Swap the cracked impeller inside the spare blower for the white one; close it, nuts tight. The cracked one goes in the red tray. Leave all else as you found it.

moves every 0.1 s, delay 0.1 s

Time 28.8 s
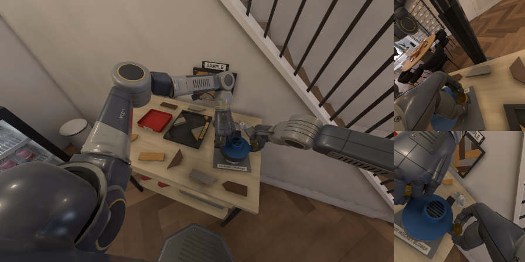C547 R561610330500600500492500600022t515528624i524564626m507565625r491540558l479541553e621543251 L522610335499600501477499597021t514472624i523435625m506436625r490460560l479460554e450546330 E520547

R499499500501471500500t501512497i499493498m500496499 L498499500500471499500t503488498i500505499m500506498l500499498
R499498500501479500500m500497499r499501499 L498499499500480499500t502490498r500499498l500499498
R499498500500490500500t501514496r500502499 L498499499500490500500t502489497r500499498
R499499499500497500500t501516496i498492498m499496499 Lt502487496i499507498m500507497l500499499
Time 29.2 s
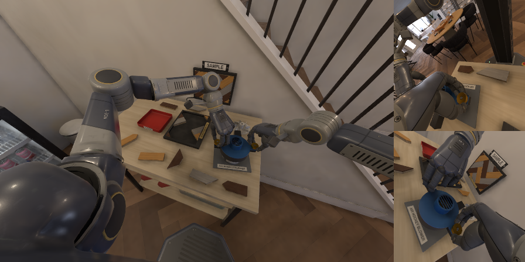C547 R561610331500600501456499590022t516527624i524564625m507565625r490541556l478542551e623549248 L522610335500600500443500582022t514473624i524435625m506436626r490459557l478459552e440547329 E520547

Lt503488497i499506498r500499499
Lt503487497m500508497r500498499
Ri499491497 Li499507498
Le498517502
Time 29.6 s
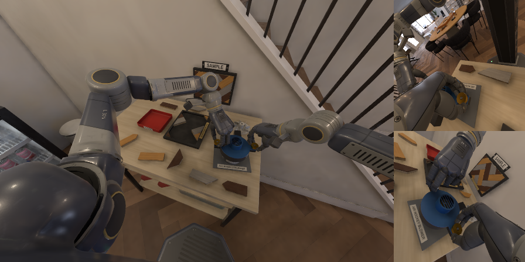C547 R561610330500600501455499589022t516528624i523565626m506564625r490543556l478542551e623549247 L522610335500600500442500581021t514472624i524435625m506436626r490457556l478458551e440547329 E520547

Lt503486496e496531503
R498498500t499511497i499493498m501498499 Le499534503
Rt499512497m501497499e499499502 Le501532501
Rt500514496i499492498 Le503533500
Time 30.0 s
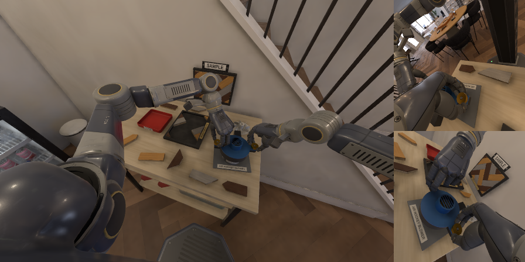C547 R561610330500600501455499589022t516527624i524564625m506564625r490543556l478542551e623549247 L522610335500600500442500582021t514472624i524435625m507436626r490457556l478458551e439561330 E520547

Rt500516496m500496498 Le505532499
Ri499491498 Le506523499
hold
hold
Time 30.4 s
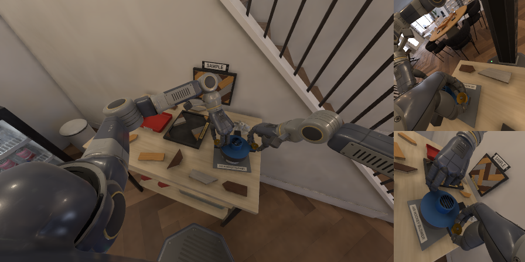C547 R561610330500600501455499589022t516527625i524564626m507564625r490543556l478542551e623549247 L522610335500600500442500582021t514472624i524435625m507436626r490457556l478458551e440570329 E520547

hold
Re501510501 Lt504486496
Re503523500
Re502532502
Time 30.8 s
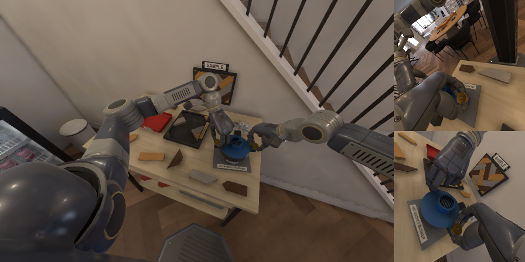C547 R561610330500600501455499589022t515527625i524564626m507564625r490543556l478542551e623553247 L522610335500600500442500581021t514472624i524435625m507436626r490457556l478458551e440570329 E520547

Re501534501
Re500529501
hold
R499499500
